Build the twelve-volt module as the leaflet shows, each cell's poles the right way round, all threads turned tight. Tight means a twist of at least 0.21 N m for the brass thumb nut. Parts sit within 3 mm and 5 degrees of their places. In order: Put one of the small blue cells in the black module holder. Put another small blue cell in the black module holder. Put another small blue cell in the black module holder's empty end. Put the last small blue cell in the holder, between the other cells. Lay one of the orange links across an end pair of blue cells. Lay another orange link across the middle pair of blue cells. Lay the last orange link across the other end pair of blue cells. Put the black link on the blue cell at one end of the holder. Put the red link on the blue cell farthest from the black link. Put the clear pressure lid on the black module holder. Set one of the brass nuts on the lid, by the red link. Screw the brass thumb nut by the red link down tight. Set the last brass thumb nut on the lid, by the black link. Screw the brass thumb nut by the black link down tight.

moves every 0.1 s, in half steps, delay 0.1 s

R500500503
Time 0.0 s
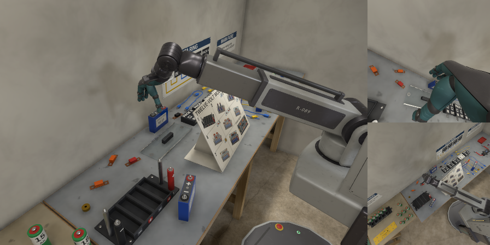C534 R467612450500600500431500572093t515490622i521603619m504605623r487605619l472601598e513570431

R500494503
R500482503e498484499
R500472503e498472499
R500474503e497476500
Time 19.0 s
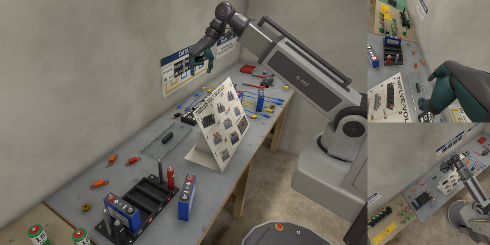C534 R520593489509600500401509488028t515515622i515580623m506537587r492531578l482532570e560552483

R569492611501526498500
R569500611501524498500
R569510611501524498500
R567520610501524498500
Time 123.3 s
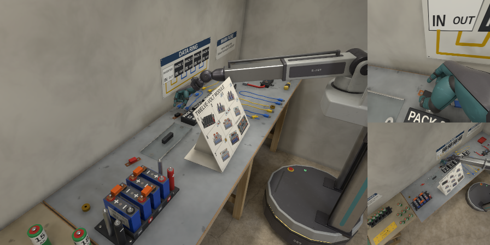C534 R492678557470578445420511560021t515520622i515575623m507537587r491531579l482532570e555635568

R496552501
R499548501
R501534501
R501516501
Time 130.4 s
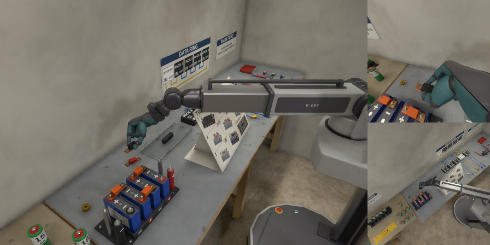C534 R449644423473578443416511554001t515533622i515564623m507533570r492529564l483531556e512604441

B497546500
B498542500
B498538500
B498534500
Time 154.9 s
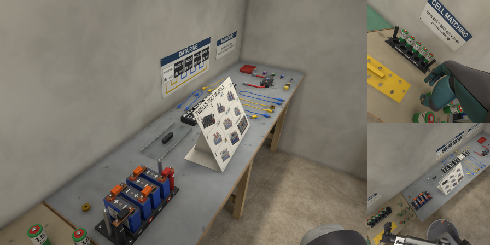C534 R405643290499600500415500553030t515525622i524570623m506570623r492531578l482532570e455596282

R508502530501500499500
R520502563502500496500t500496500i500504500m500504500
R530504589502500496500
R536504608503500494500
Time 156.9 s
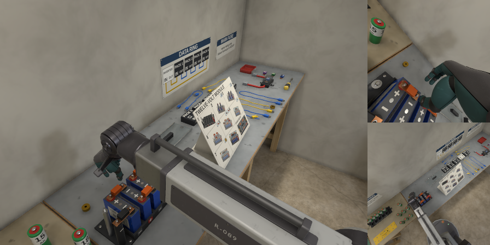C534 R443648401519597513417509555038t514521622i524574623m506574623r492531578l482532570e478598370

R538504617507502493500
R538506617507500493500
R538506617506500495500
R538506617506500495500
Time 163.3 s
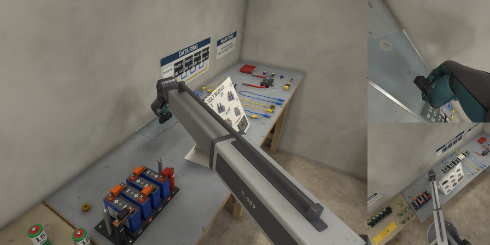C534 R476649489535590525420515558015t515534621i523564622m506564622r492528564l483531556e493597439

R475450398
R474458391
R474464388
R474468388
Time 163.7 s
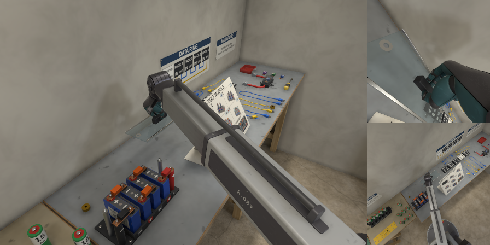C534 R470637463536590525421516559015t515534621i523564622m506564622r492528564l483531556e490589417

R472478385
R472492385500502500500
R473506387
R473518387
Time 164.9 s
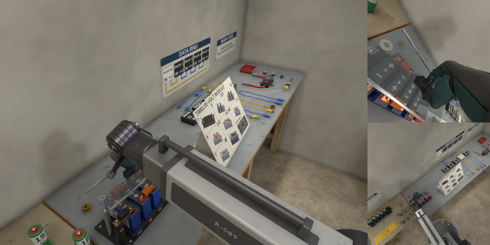C534 R456646397537590524422516560015t515534621i523564622m506564622r492528564l483531556e481598357

R497502500500500500500
R500500503
hold
hold
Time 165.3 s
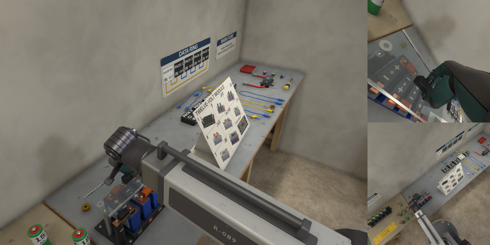C534 R456647396536590524422516560015t515534621i523564622m506564622r492528564l483531556e481598356

hold
hold
hold
R501500504
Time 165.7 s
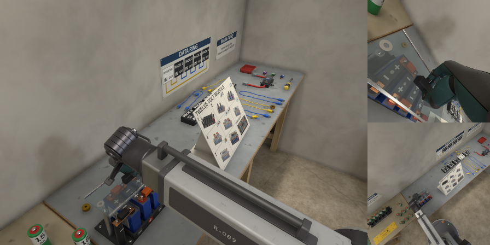C534 R456647396536590524422516560015t515534621i523564622m506564622r492528564l483531556e481598356

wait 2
R499498501
hold
R499500501
R503510503501498501500t500519492
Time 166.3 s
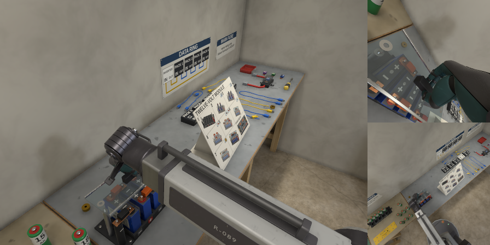C534 R456648397536590524422516560015t515534621i523564622m506564622r492528564l483531556e481599357

R506518503501496501500
R504514502501496501500
hold
R499500501
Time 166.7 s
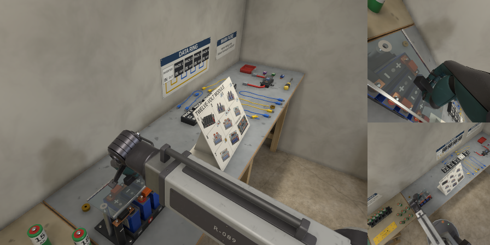C534 R456650397535590526420514558015t515534621i523564622m506564622r492528564l483531556e483601356

hold
hold
hold
R499506501
R499512501500500503500
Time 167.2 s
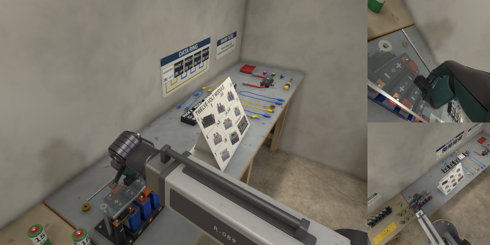C534 R456651397535590526420514558015t514534621i523564622m506564622r492528564l483531556e483602356

R499512501
R500512500
R500512500
R500512503
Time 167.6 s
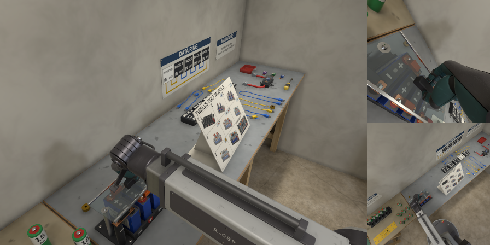C534 R456654397534590526420513558015t514534621i523564622m506564622r492528564l483531556e483604356

R500514503
hold
hold
R501512501
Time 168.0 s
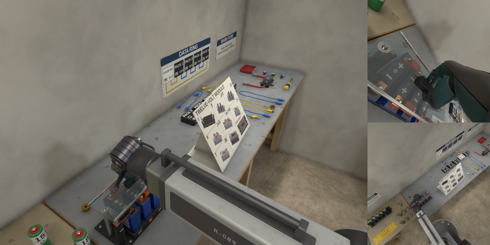C534 R456654397533590526420513559014t513534621i523563622m505564622r492528564l483531556e483604356

hold
hold
R501504501
R501496501t504519493
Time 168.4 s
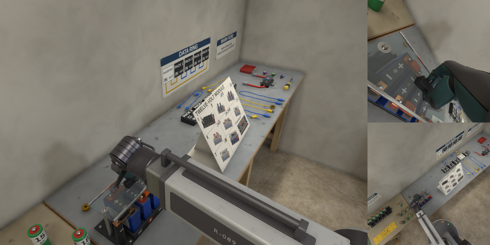C534 R456654397534590526420513559015t513534621i523563622m505564622r492528564l483531556e483604356

R501498501
R500504500500502500500
R497510500
R499512501
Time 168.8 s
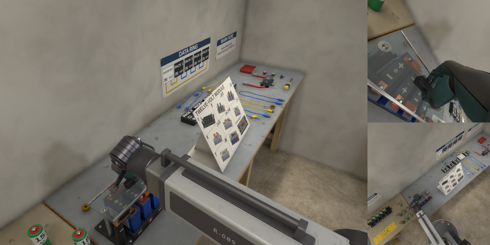C534 R456655397534590526421513559015t514533621i523563622m506563622r492528564l483531556e483605356

R499510501
hold
R500506500500500500500t502521491m500490496
hold
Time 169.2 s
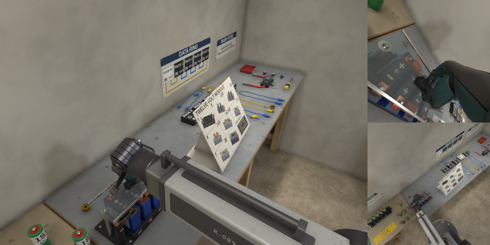C534 R456655397533591526420512559015t514533621i523562622m506563622r492528564l483531556e483605356

R499506501
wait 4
Rt502516494i499493498m500492497
R499504501t501506498i500498499m500497499r500500499
Rt500499500i500501500m500501500r500500501
Rr499500500
R500504500i500502501m500501500r500500499
Rt500500499m500501500r500500499
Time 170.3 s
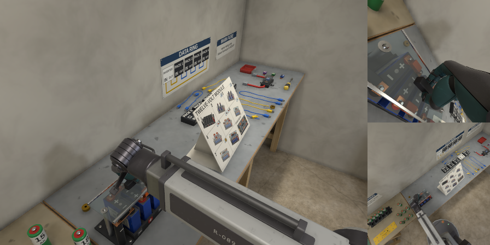C534 R456655397533591526420512559018t514530622i522563622m506564622r492528565l483531556e483605356

Rt500498500i501505501m500503500
Rt500496500i501507500m500504500
Ri501508500m500503500
Rt500498500i501508500m500501500
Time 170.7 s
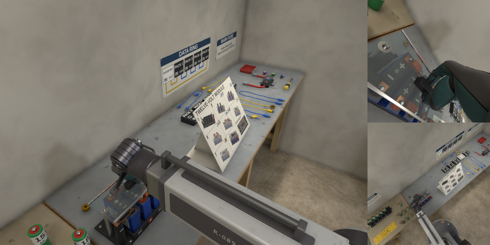C534 R456655396533591526420512559023t513528621i522564622m506567622r492528565l483531556e483605355

Ri501508501
hold
Ri501507501
Ri501507501
Ri502507501
Ri502507501
Ri502508501
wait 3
R498478504t501495500i502514501m500505500r499501505l499501504
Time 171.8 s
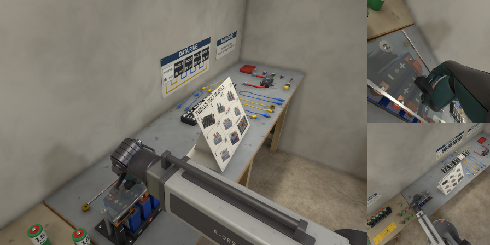C534 R456655396533591526420512559026t513527621i523568622m506568622r492528565l483531556e483605355

R494450503499504501500t501491501i502520501m500509501l499500505
R476438500500524508500i500508500l499501510
R456440499503542516500t501495500i499499500r500502507l500500505
R446450500505552517500i499493500r500502506l500501508
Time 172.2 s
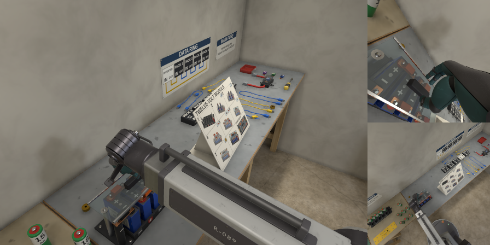C534 R452645396532592522428508569046t514519622i524584623m506576623r492529570l482531563e477596355

R443462500503556519500r500502506
R443470500502556517500i500497500l500501506
R443474500501556516500l500501502
R443482500501558516500l500501502
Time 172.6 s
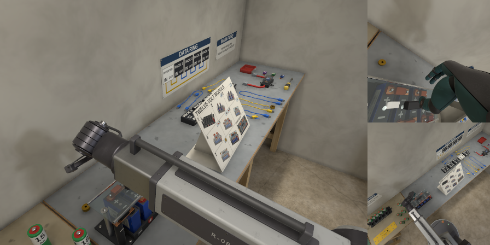C534 R440636395526596511462499593044t515518622i524578623m506577623r492531578l482532569e460590354

R443494500503558516500
R443518497505556517500
R443538497505558520500
R443548497503556519500
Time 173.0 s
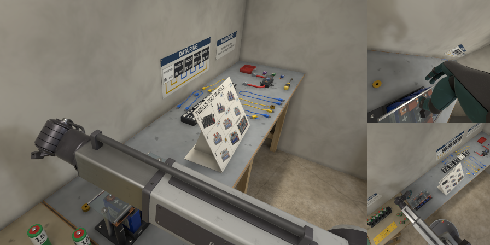C534 R427638394517599504506495600044t515518622i524577623m506577623r492532578l482532570e441593354

R445554499502556517500
R448566499502556517500
R450576499501552516500
R465584500498536513500
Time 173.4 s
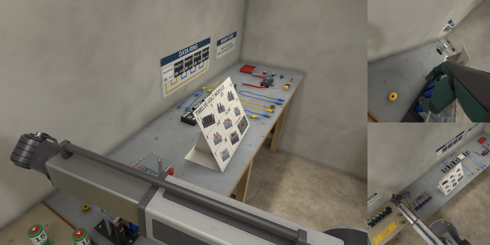C534 R414651393505600501548497587044t515518622i524577623m506577623r492532578l482532570e423604358

R482584501498520507500
R494576503
R499562501
R501536501
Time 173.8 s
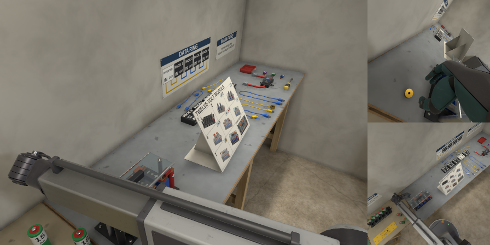C534 R410670393500600500560500580044t515518622i524577623m506577623r492532578l482532570e419618359

R501512501
hold
hold
hold
R492524510
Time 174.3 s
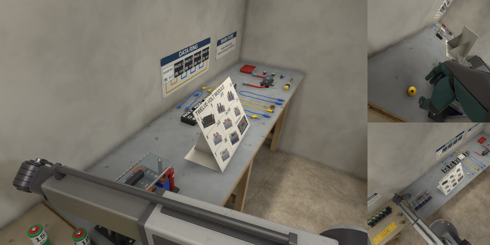C534 R410672393500600500560500580044t515518622i524577623m506577623r492532578l482532570e419620359

R487550515
R487560515
R491560511
R495556507500500503500
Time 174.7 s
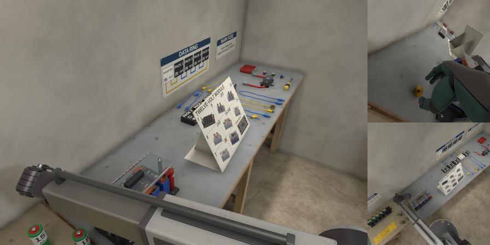C534 R408682395501600500560500580044t515518622i524577623m506577623r492532578l482532570e416630362

R500546503
R501526501
R500508500
R500502500
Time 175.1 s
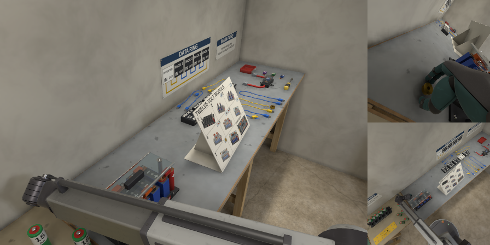C534 R408690396499600500560500580044t515518622i524577623m506576623r492532578l482532570e417636362

hold
Rm501501500
Rt500500501
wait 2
Rt500502500i500497500m500496500
Rt500506500i500493500m499493500
Rt500509500i500490500m499490500
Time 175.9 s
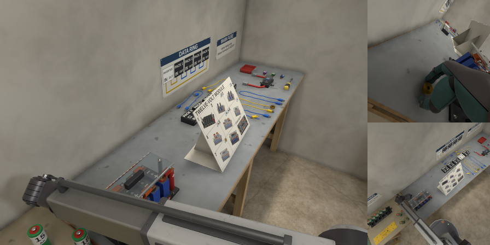C534 R408690395499600500560501580041t515519622i524575623m507575623r492532578l482532570e417636362

Rt500503500i500496500m500498500
Rt501520495i499493499m500492498r500499498l501500499
Rt504537485i498485496m499483493r500499496l501499496
Rt506545477i497478493m499477490l502499496
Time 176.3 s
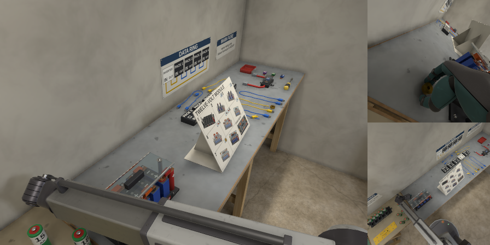C534 R408690395499600500560501580021t516531620i523566622m506568622r492531577l482532569e417636362

Rt504535481r500499496l502499496
Ri498480494m499477490r500499496l502500496
Rt502531484i498482494m499479491r500499496l501499496
Rt501524489i499486496m500483493r500499496l501499496
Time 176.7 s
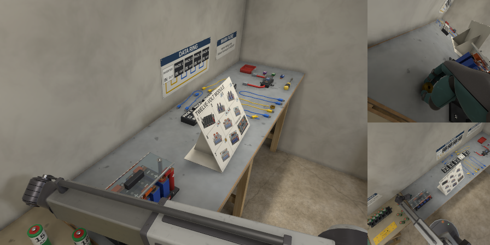C534 R407691395499600500560500580018t517533620i524564622m503566622r492530572l484531563e417636362

Rt500519493i498491498m503488496r500499496l500499496
Rt499514495i499494499m502491497r500499496
R500484503t498511496i499496499m502492497r500499496l500500498
R500454503t498510496i499496499m501492497r500499496l500501498
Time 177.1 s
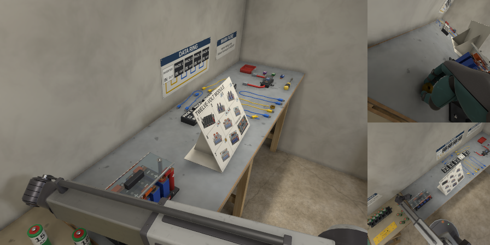C534 R407689395499600500560500580020t516531621i524565622m506567622r492529568l483530559e417635362

R501422501t499509497i499497499m501493497r500500496
R501400501m500492497l500501498
R506390503499496499500t501515495i499494499m500489496r500500497
R512384508499490499500t502521492i499492498m499487495r500500497l501500500
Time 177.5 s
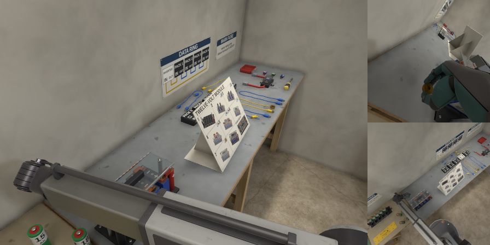C534 R408669396500600500559501581020t515530621i523565622m506568622r492529565l483531557e418617362

R528390513500476500500t503525489i499489497m499485494
R544400519500456500500t502524490i498490497
R558416526500444500500t502524490i498489497m500483494
R568438530500438500500
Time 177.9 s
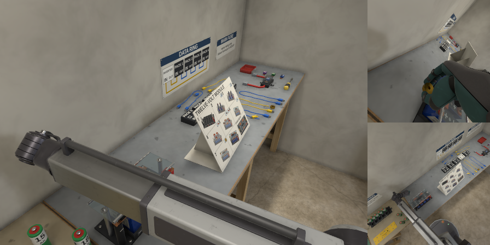C534 R417646399500600499533501595019t515531621i523564622m506567622r492528564l483531556e434598362

R569454532500434500500t502523490m500484494
R568460530501434501500t502521492i499491498m500485495
R568464530500434500500t502519493i499493498m500487495
R568466530501434499500t501517494
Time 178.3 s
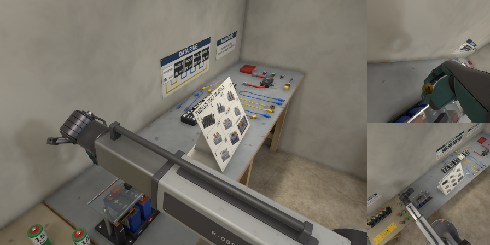C534 R432637406500600499482501598019t515531621i524564622m506567623r492528564l483531556e461590366

R566476532500434500500t501515495i499495499m500489496
R569488532500434500500t501514495
R568504530500434500500t501514495i499496499m499490496
R568516530500434500500t501513496
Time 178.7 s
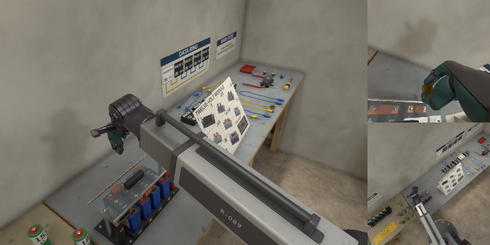C534 R447634412500600500436500577020t515530621i524564622m507567623r492528564l483531556e485588377

R566522532500434500500
R568524530500432500500t501515495i499495499m500489496
R567524529500432500500t502518494i499494499m500488496
R565526530499434499500t502518493
